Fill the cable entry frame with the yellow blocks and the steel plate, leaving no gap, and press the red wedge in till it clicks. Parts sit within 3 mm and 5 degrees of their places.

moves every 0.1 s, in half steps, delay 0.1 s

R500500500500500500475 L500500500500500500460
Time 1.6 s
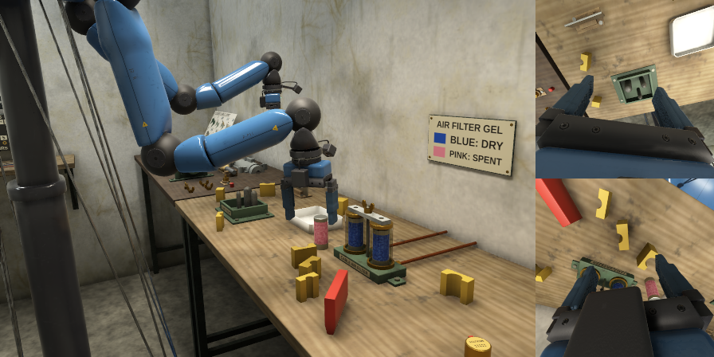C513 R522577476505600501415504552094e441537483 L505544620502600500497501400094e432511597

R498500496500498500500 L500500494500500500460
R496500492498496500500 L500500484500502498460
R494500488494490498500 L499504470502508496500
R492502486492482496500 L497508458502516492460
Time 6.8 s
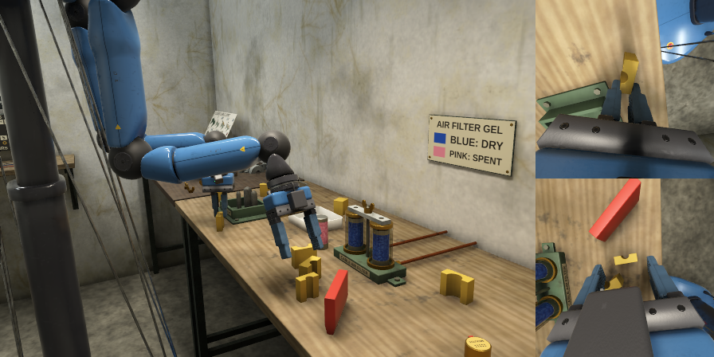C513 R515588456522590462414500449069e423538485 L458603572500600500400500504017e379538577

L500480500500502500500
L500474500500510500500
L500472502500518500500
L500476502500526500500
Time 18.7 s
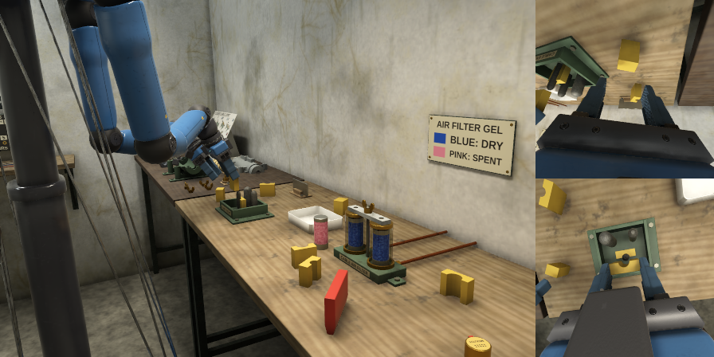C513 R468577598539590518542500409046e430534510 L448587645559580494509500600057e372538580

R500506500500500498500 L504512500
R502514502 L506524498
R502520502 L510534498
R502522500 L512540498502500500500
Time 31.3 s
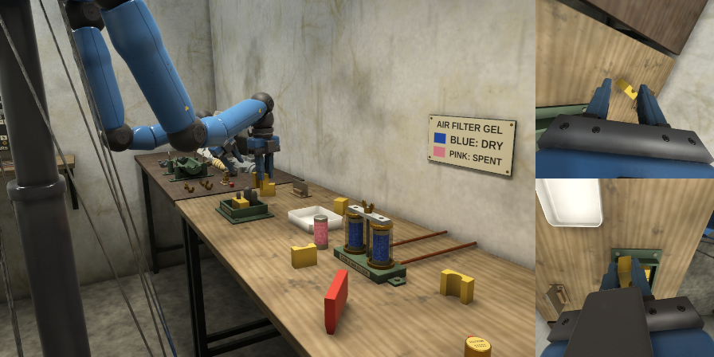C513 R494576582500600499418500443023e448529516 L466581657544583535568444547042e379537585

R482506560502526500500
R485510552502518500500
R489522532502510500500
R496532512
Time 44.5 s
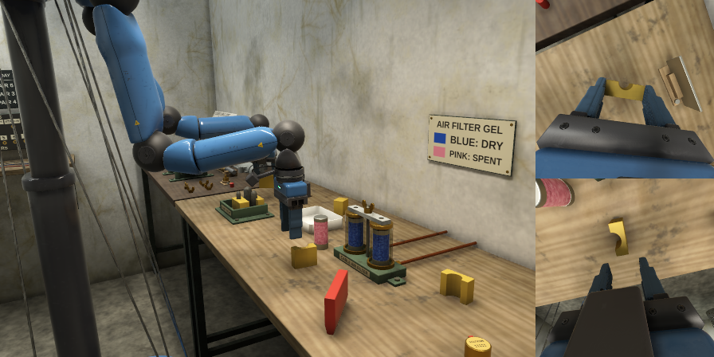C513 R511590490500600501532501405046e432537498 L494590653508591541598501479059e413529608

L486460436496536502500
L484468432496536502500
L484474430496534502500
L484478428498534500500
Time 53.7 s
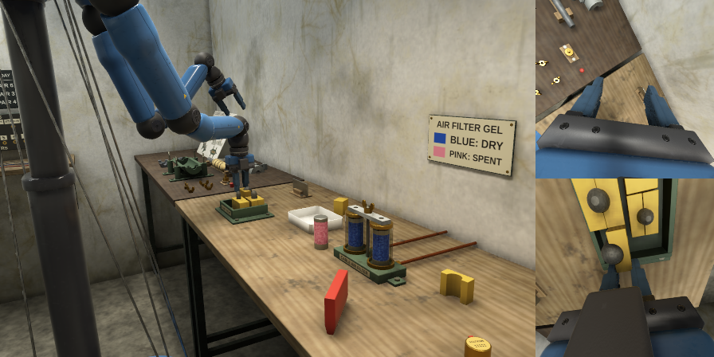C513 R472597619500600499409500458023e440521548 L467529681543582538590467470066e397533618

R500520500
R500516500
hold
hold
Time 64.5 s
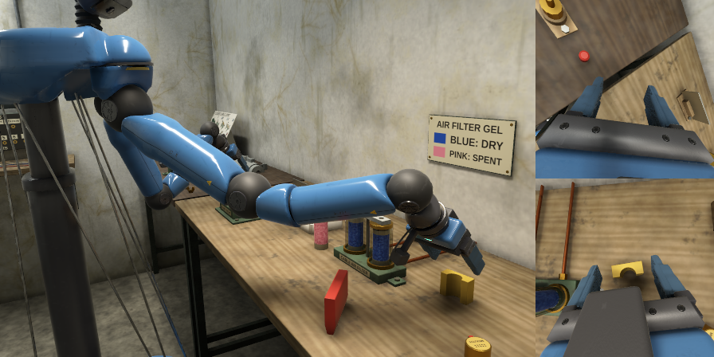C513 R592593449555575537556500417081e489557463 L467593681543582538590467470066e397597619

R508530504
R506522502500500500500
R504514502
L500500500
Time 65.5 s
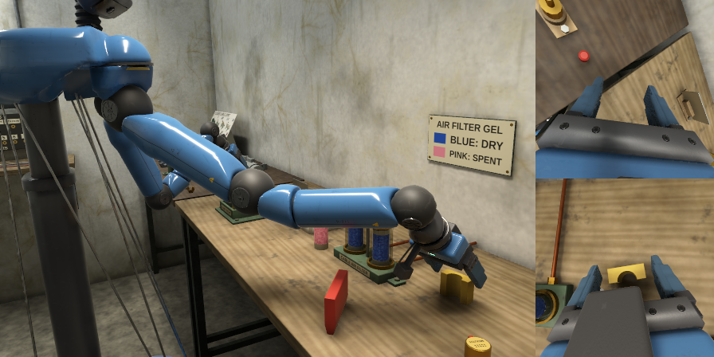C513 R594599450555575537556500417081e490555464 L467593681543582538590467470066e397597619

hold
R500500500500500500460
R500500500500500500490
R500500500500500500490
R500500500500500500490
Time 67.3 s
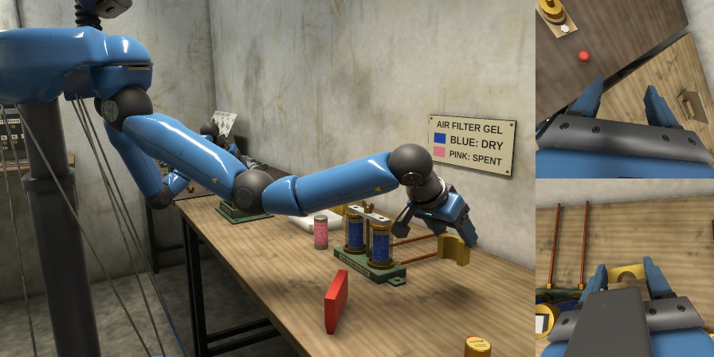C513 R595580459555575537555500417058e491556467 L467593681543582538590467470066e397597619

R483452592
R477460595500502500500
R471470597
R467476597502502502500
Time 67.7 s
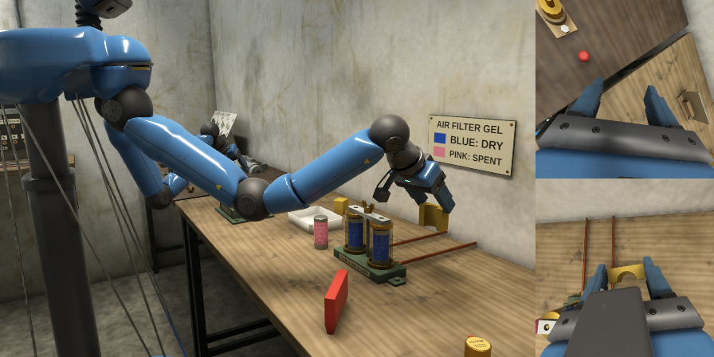C513 R591570480556575535554500416058e490563477 L467593681543582538590468470066e397597619

R465478595
R463482595500502500500
R459486595
R455488595500502500500
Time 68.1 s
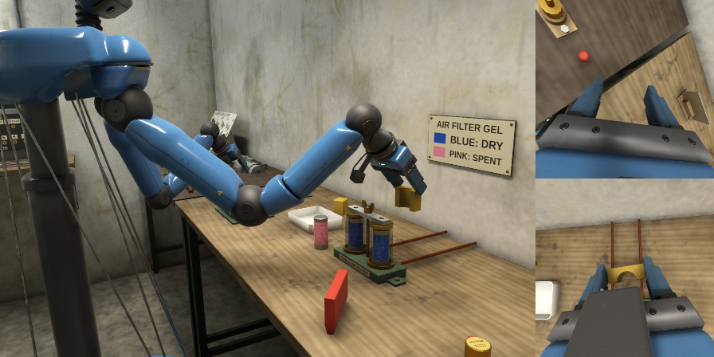C513 R583566501556575535552500415058e488570488 L467593681543582538590468470066e397597619

R453490595
R453492595502502500500
R451496593
R447498591500502500500
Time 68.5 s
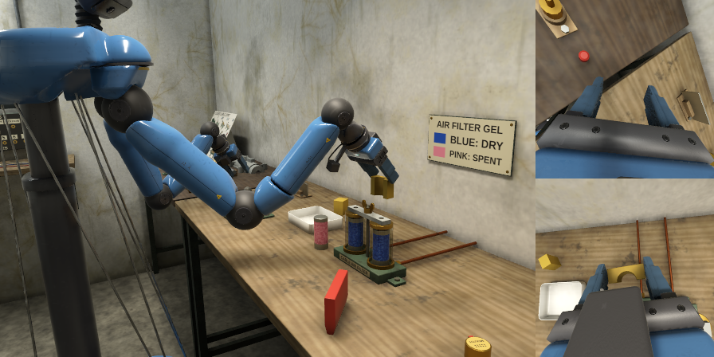C513 R573564522557575534551500414058e483576500 L467593681543582538590468470066e397597619

R445498588
R445498588500502500500
R443500588
R442502586500502502500
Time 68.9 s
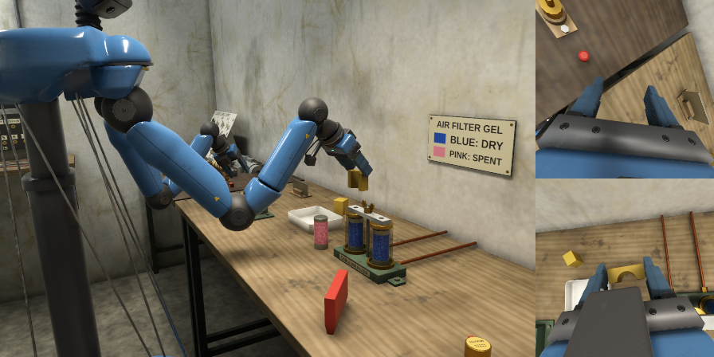C513 R559564544558575533549500413058e475582513 L467593681543582538590468470066e397597619

R440504584500502502500
R438502584500502500500
R436504584500502500500
R436506582500502500500
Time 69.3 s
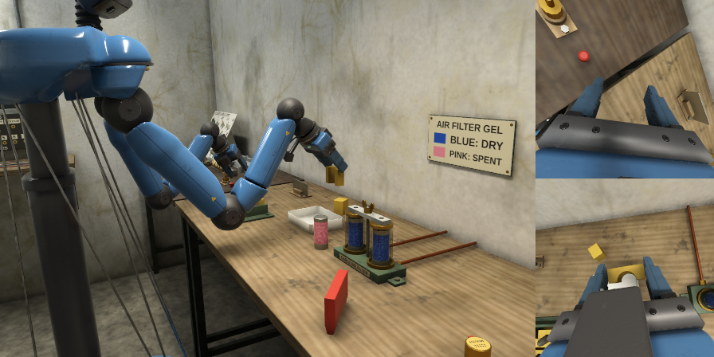C513 R546565563558575531547500412058e468585524 L467593681543582538590468470066e397597619

R434506580
R432506578502502500500
R430508578
R428508576500502500500
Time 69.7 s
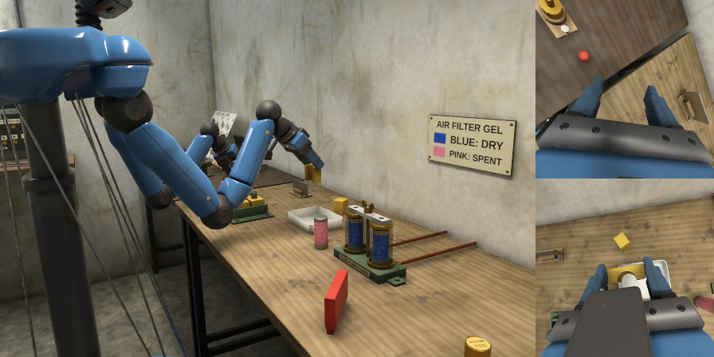C513 R533566579559575531546500411058e461586530 L467593681543582538590468470066e397597619

R426508574
R424510572500502500500
R424510570
R422510566500502500500
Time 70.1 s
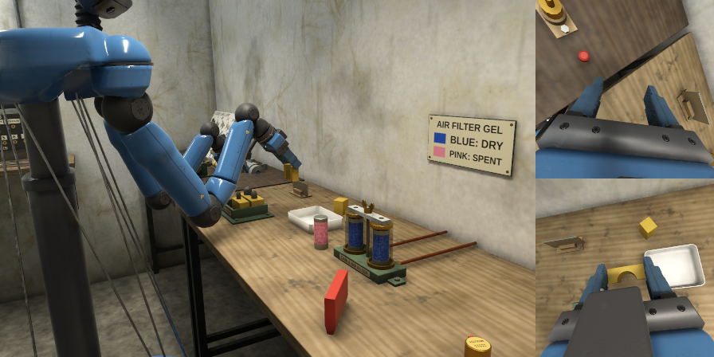C513 R514569597560575529544500410058e449588540 L467593681543582538590467470066e397597619

R418512564
R416512560502502500500
R416510554
R419512546500502502500
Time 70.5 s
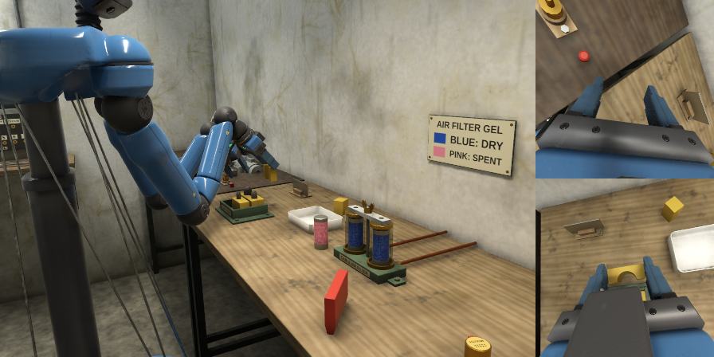C513 R498571609560574529543501410058e442588544 L467593681543582538590467470066e397597619

R429512532
R443512518
R466522509500500500500
R486532502
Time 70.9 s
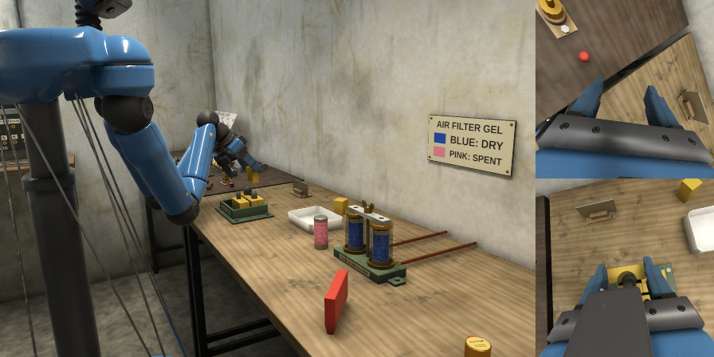C513 R484574615560575528542500409058e434588547 L467593681543582538590467470066e397597619

R496530500
R500522500
R500510500
hold
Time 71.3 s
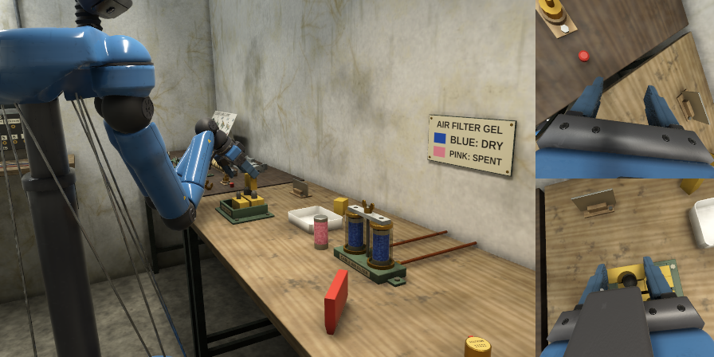C513 R483580616560575528542500409058e431591543 L467593681543582538590467470066e397597619

hold
hold
R500512498
R498524498500502498500
R498528498
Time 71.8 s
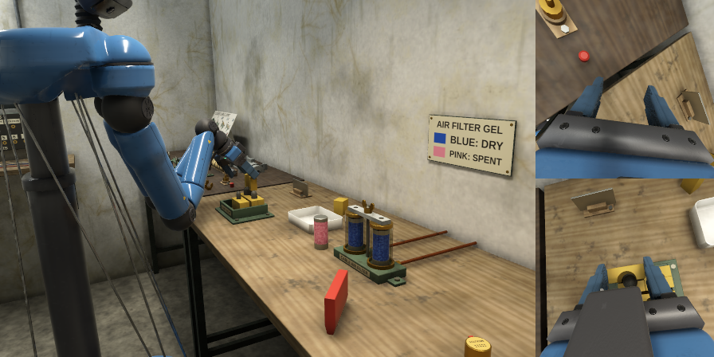C513 R483581615560575528542500409058e431591543 L467593681543582538590467470066e397597619

R498526498
R498528498
R498530498
R498528500
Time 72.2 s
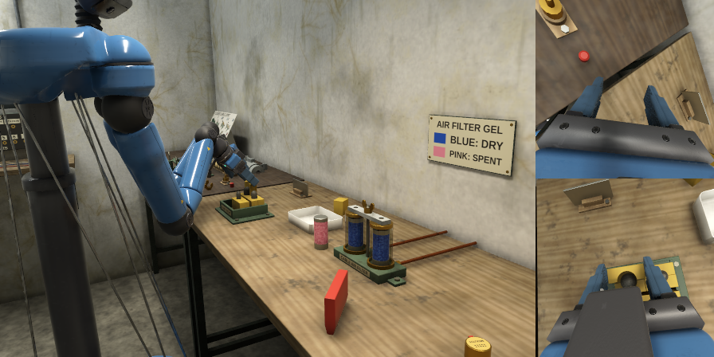C513 R483588615561574527541500409058e430593539 L467593681543582538590467470066e397597619

R498528500
R500520500
R500514500
hold
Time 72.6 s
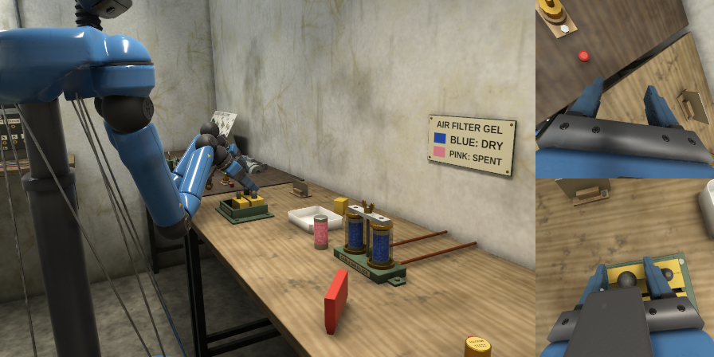C513 R483594615561574527541500409058e429595536 L467593681543582538590467470066e397597619

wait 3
R500500498500500500510
R500500500500500500508
hold
hold
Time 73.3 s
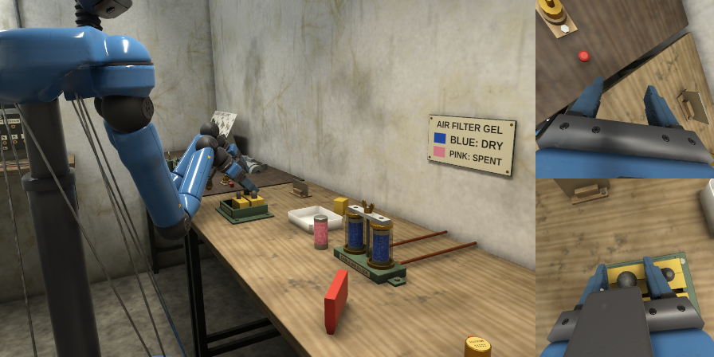C513 R483595615561574527541500409058e429595535 L467593681543582538590467470066e397597619

hold
hold
hold
hold
R500490498 L506492498500500500461
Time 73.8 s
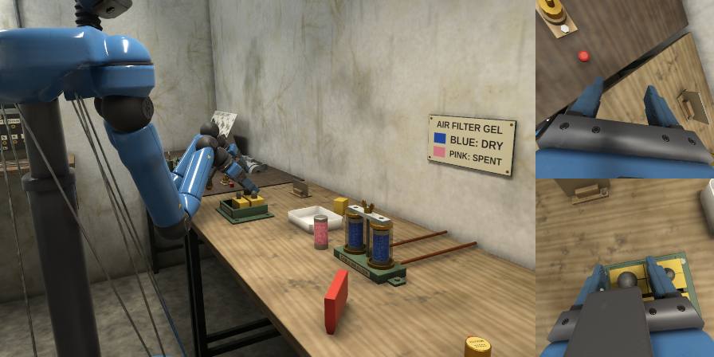C513 R483595615561574527541500409066e429595535 L467593681543582538590467470066e397597619

R500478498 L514486494498500498500
R500462500 L532482485492496494500
R504450500 L551482475486492490500
R518452495504502502500 L567482470480488485500
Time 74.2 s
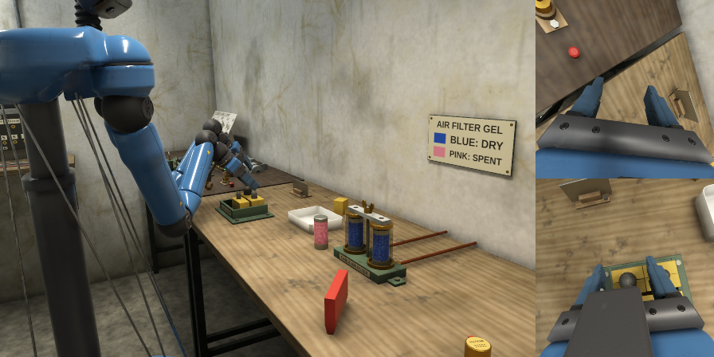C513 R483588615561574528541500409066e429594537 L472590679545582535589463473062e400596620

R536460487506506504500 L577486466474488485500
R561470480508508506500 L579488464470488487500
R581478472512510506500 L575488464468488491500
R593484469514512506500 L571490464466488497500
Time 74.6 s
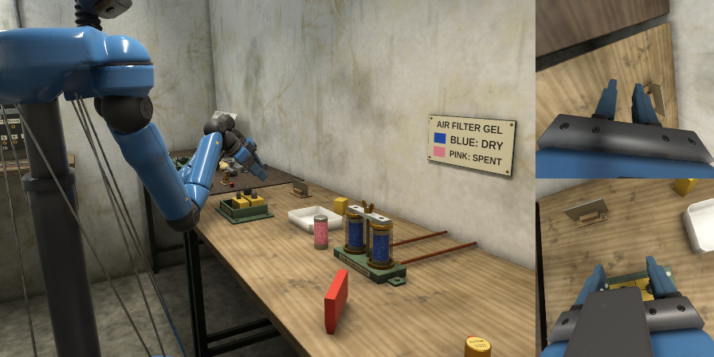C513 R493580612559575529537506407066e435591541 L488587671550584523587451490027e409592623

R597490469514512508500 L567492464466488499500
R597494467514512508500 L563492466466490503500
R595496467514512508500 L559494468466490507500
R595498467512512508500 L557494468466490509500
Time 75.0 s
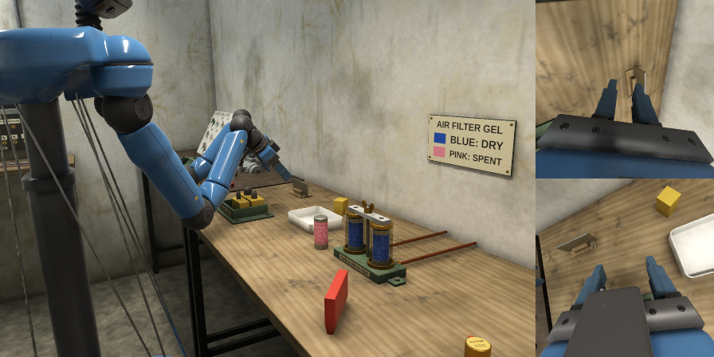C513 R517579603557576531526520405066e448589539 L505586663546589503588454513027e423582628

R597498469512512506500 L553496469468490511500
R597500467514514508500 L551496471468492513500
R595500467514514508500 L551496471470492515500
R589500468512512506500 L549496471472492517500
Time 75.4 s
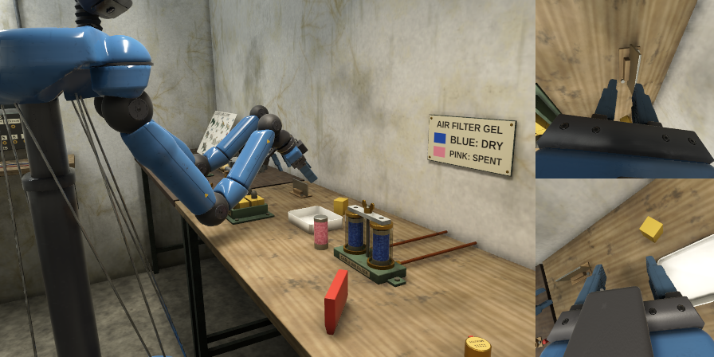C513 R536579597555576533516529406066e457586537 L515585657538591485590466527027e431574631

R581502472510510506500 L545496473471492519500
R569502476508508506500 L539496475473492519500
R553502481506506504500 L535498477477494519500
R534500487504504502500 L531502481481496517500
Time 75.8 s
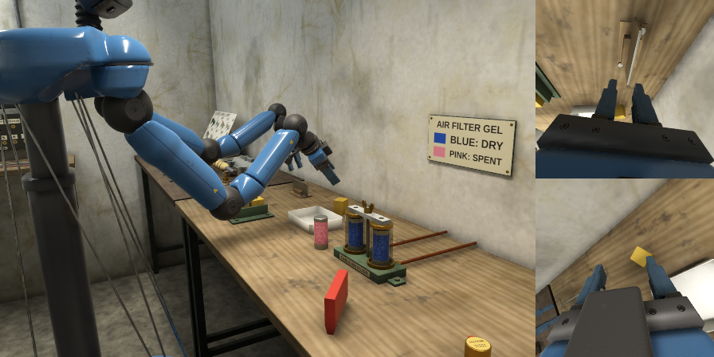C513 R553579591554577534508536407066e467581534 L525585651526591468592487538027e442560634

R520498493 L524502485486496514500
L516504488492498508500
R500500500 L510506492496500504500
L504504496498500502500
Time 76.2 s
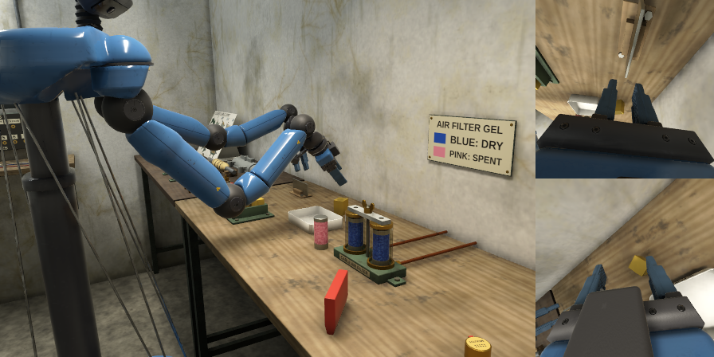C513 R557579590554577535507537407066e470579533 L530586648518590460592499540027e449548636

hold
hold
L502512498
L502526496
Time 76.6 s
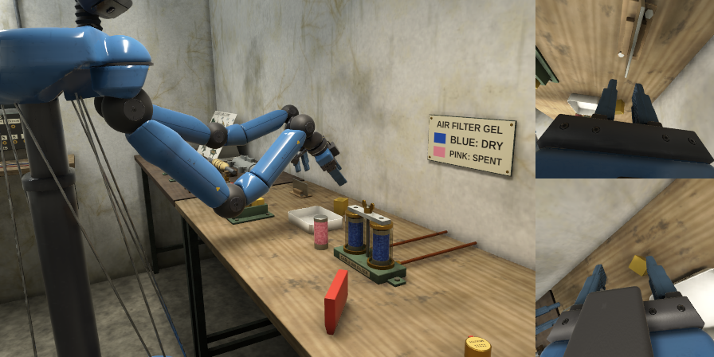C513 R557580590554577535507537407066e470579533 L530586647518590460592500540027e449546636

L502536496
L504540496500498500500
L504536496
L502530496
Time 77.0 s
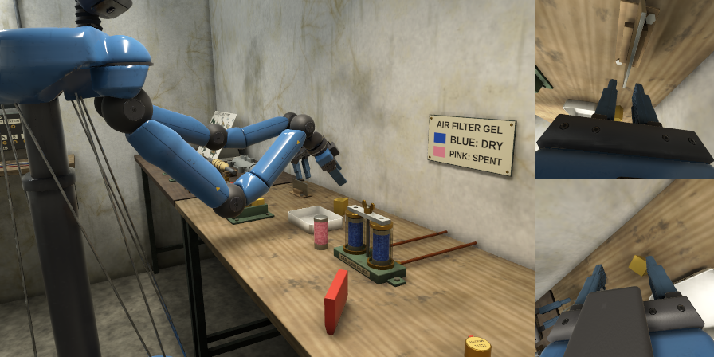C513 R557580590554577535507537407066e470579533 L531594646518590460591500541027e449548635

L502520498
L500512498
L500504500
L500502500
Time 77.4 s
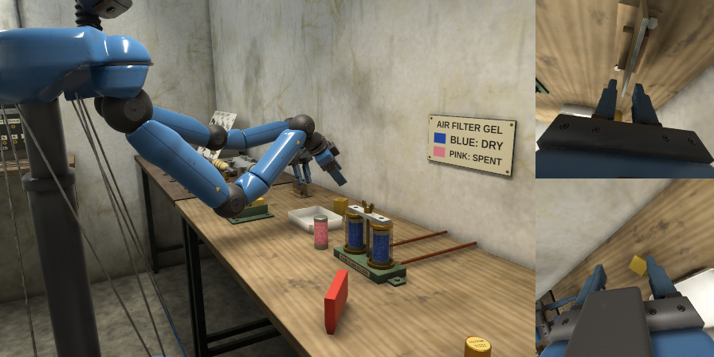C513 R557580590554577535507537407066e470579533 L531599646518590460591500541027e449548635

hold
hold
L500498500500500500473
hold
hold
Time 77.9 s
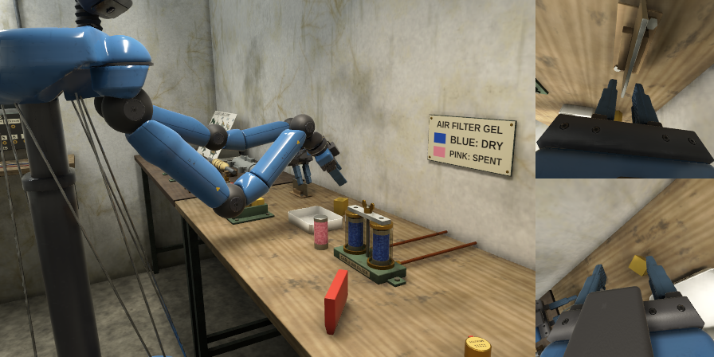C513 R557580590554577535507537407066e470579533 L532599646518590460591500541027e449548635

hold
hold
hold
hold
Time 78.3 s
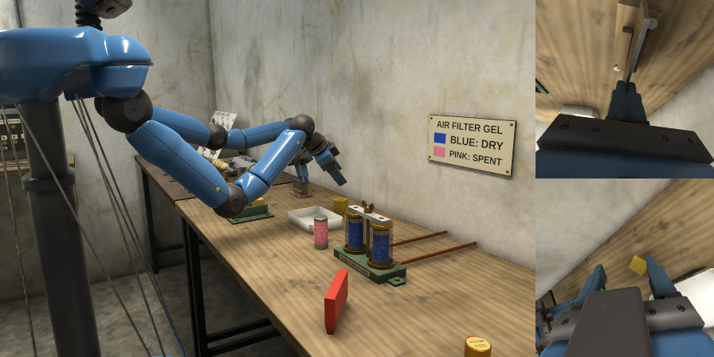C513 R557580590554577535507537407066e470579533 L532599646518590460591500541005e449548635

hold
R500498500 L498498500
R500490500e500492500 L498490500e498496498
R498480500e498480498 L500478500e498482500
R498468500e498470498 L500466500e500468500
R498460498e500464500 L498458500e500464500
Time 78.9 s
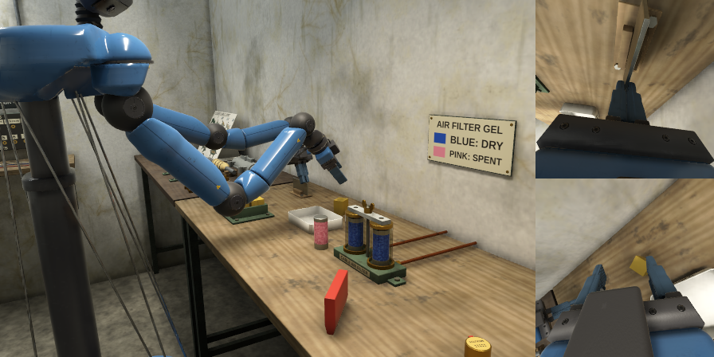C513 R557577590554577535507537407066e470577533 L532597646518590460591500541005e449546635

R498452498e502460500 L498450500e500462500
R498452498e502458502 L500448500e500462500
R500456500e502460500 L500454500e500462500
R500462500e498462500 L500462500e500464500
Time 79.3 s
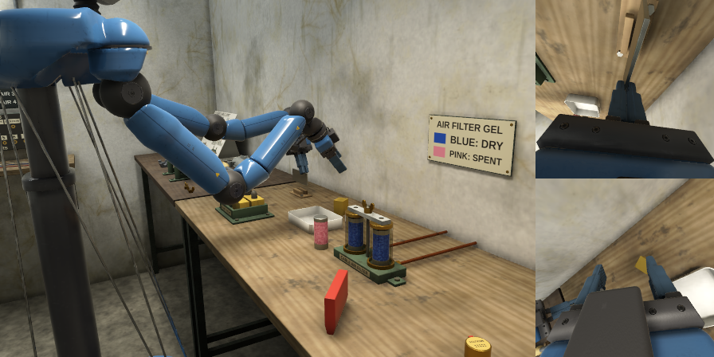C513 R557568590554577535507537407066e470569534 L531587646518590460591500541005e449538635

R500462500e498464498 L500462500e500464500
R498464500e498464498 L498462500e500464500
R498464500e498462498 L498462500e500464498
R498460500e498462498 L498460500e500462498
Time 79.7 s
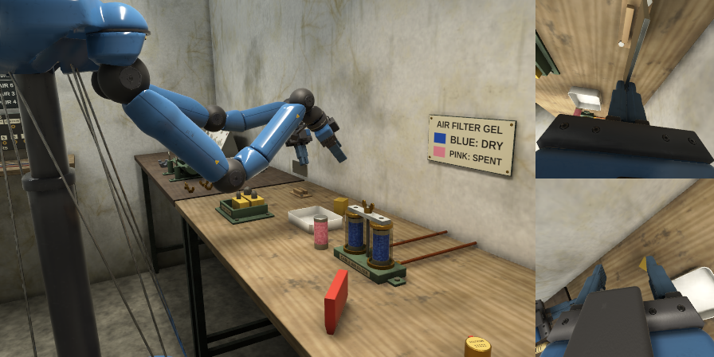C513 R557559590554577535507537407066e470558534 L532578646518590460591500541005e449528635

R500460500e500462500 L500460500e500462500
R500462500e500464500 L500460500e500464500
R500464498e500464498 L500462498e500466498
R498462498e498464498 L500462498e500464498
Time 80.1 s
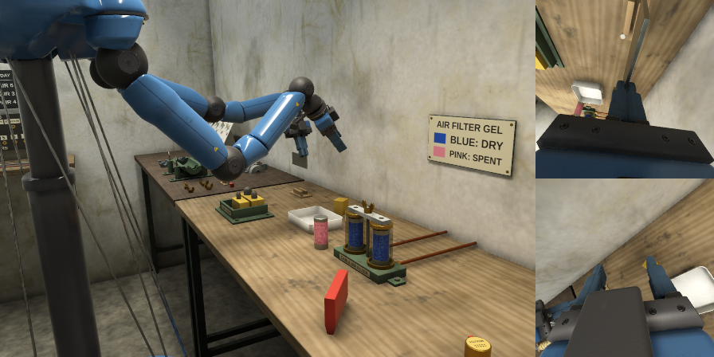C513 R557551590554577535507537407066e470552534 L532570646518590460591500541005e449521635

R498462500e498462498 L498462500e500462500
R498460500e498462500 L498458500e500462500
R498462500e500462498 L498460500e500462500
R500462500e500462498 L500460500e500462500
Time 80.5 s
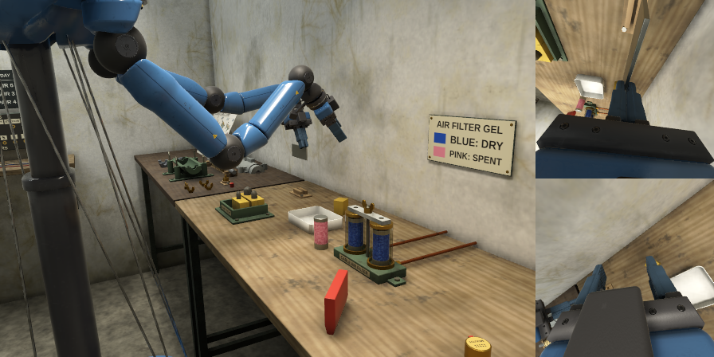C513 R557543590554577535507537407066e470544534 L532562646518590460591500541005e449513635

R500462498e500462498 L500460500e500462500
R500462498e500462498 L500460500e500462500
R498462500e498462498 L498460500e500464500
R498462500e498462498 L498460500e500464500
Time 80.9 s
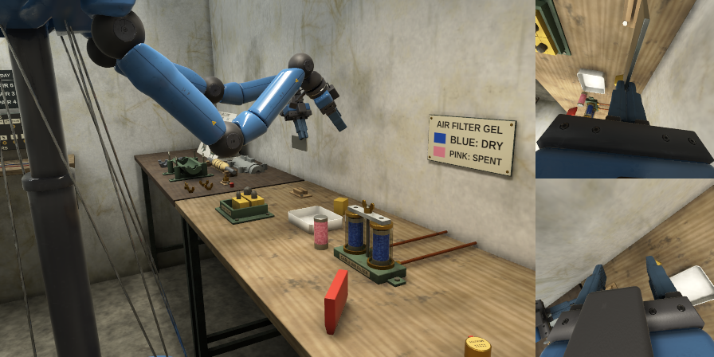C513 R557535590554577535507537407066e470536534 L532554646518590460591500541005e449505635

R498460500e498462498 L498460500e500462500
R498462498e498462498 L498462500e500462500
R498468498e496464498 L500466500e500462500
R500478500e496472496 L500476500e500468500
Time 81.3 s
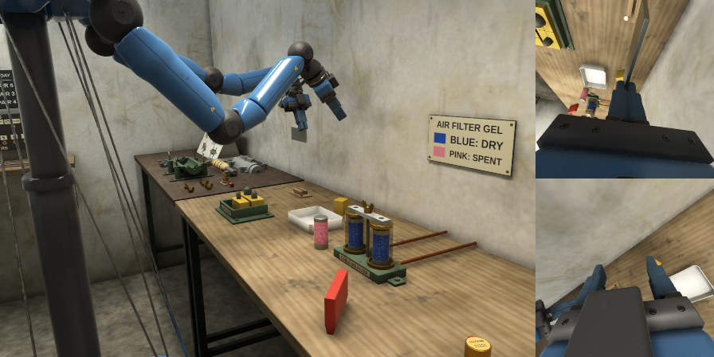C513 R557525590554577535507537407066e470525533 L531545646518590460591500541005e449494635

R500488500e498484498 L500486500e500482498
Re498496498 Le500496498
hold
hold
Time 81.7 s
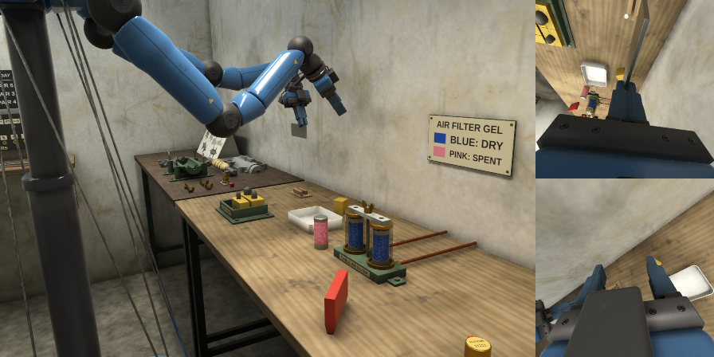C513 R557524590554577535507537407066e470523533 L532543646518590460591500541005e449492635

hold
hold
R496504496500500500490 L492496494502500500500
R494516494500498498500 L484498486502500498500
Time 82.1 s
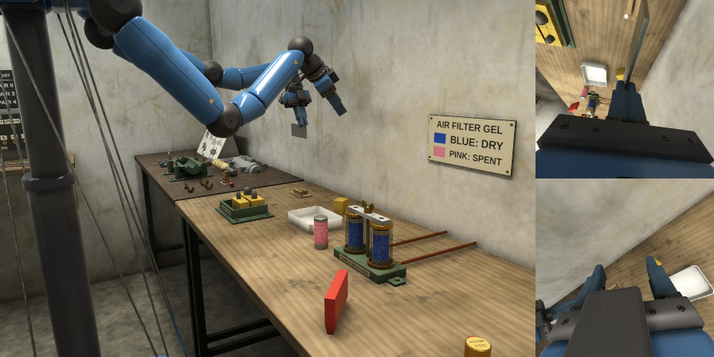C513 R557524590554577535507537407066e470523533 L532543646518590460591500541005e449492635

R494530492498490498500 L475504473502498494500
R492540490494484496500 L465508461504498490500
R490552488492480494500 L455512451506498486500
R492560488492476492500 L448514442506496484500
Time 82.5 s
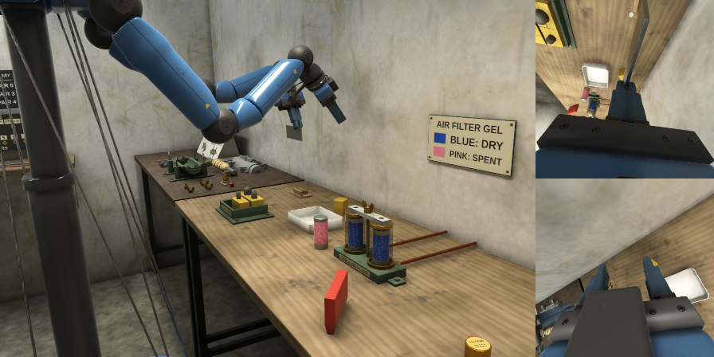C513 R556532588553576537516534407056e467527530 L525544640524590463590494542005e442507630

R492568490492472490500 L442518436506496484500
R492572492490470490500 L438522432504498486500
R494574494490468490500 L436524432504498490500
R496576496490468488500 L436528432502498494500
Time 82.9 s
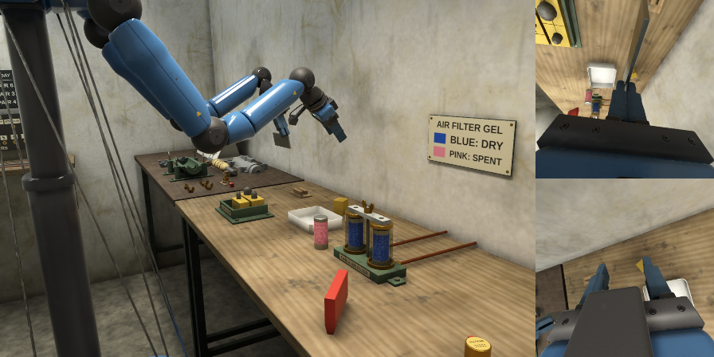C513 R554547586549576543538526411056e461532525 L512549625535588468588482544005e426527619

R498576498490470486500 L436532432
R500576500492470486500 L436534434500502502500
R502576504492470486500 L436536434500502506500
R502576506492470486500 L436540434502502512500
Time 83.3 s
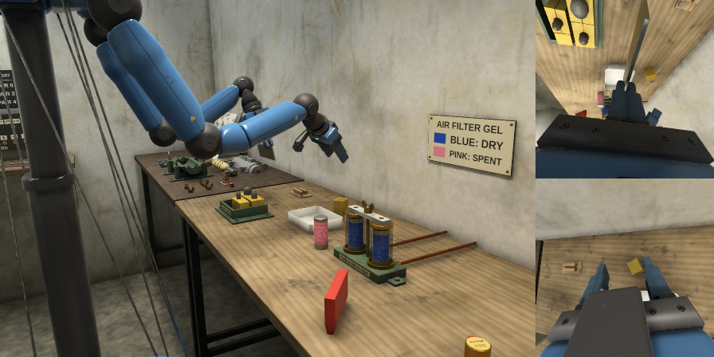C513 R554564586546574549560515421056e458535521 L498557611535588468588481544005e410539609

R502570508492472488500 L436548436502502516500
R504564508492474488500 L438554440499504520500
R506554508494478488500 L447558452501504522500
R504544508496484490500 L459558465501504520500
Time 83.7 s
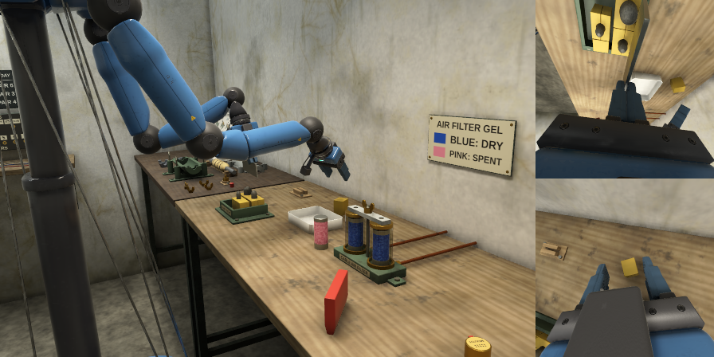C513 R555581588542572555577503436056e459534520 L483570596521593469590494542005e397544602

R504530506498490494500 L475556479502502514500
R504520504498494498500 L490550492
R502510502 L498536498
L500522502
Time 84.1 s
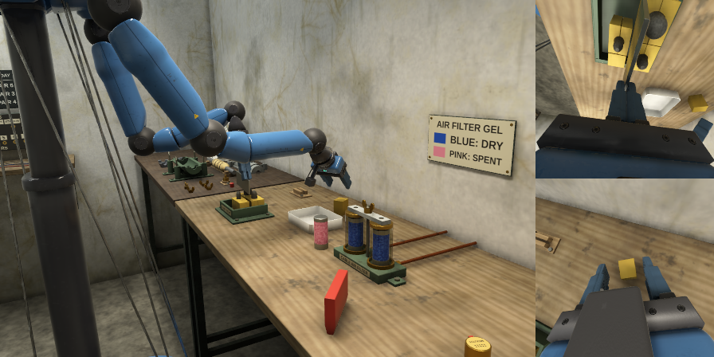C513 R556586590541572556581500441056e461533521 L479581593515594469591500542005e394544601

L500510502
R498498500
hold
hold
R502512504 L498504502500500502500
